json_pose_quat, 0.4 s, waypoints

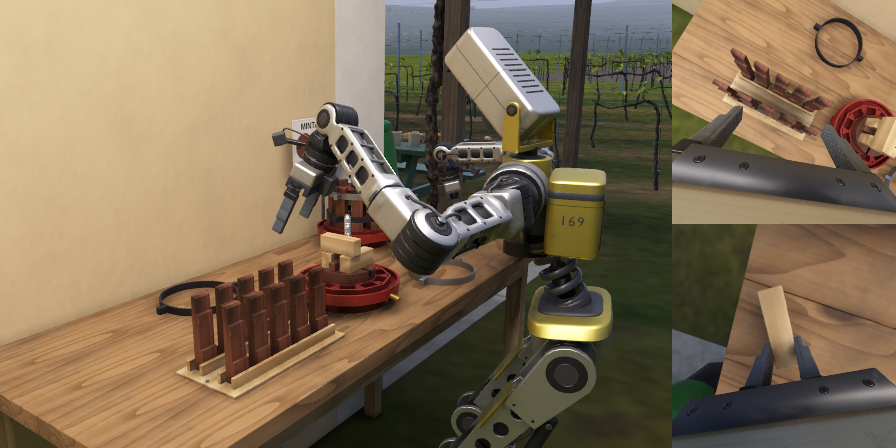R 295 -572 78, -25 -7 -97, -27 96 0, 29. L 428 379 285, 44 0 -90, 0 -100 0, 110. Base. Camera -100 1476 598, 36 -90 -26, -93 -37 -1
{"right": {"position": [0.295, -0.572, 0.078], "rotation": [0.128, 0.136, -0.982, 0.020], "gripper": 0.029}, "left": {"position": [0.428, 0.379, 0.285], "rotation": [0.001, 0.974, 0.001, 0.227], "gripper": 0.110}, "base": [0.000, 0.000, 0.000]}

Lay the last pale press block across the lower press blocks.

{"right": {"position": [0.338, -0.420, 0.115], "rotation": [0.128, 0.067, -0.990, 0.011], "gripper": 0.019}, "left": {"position": [0.428, 0.380, 0.285]}}
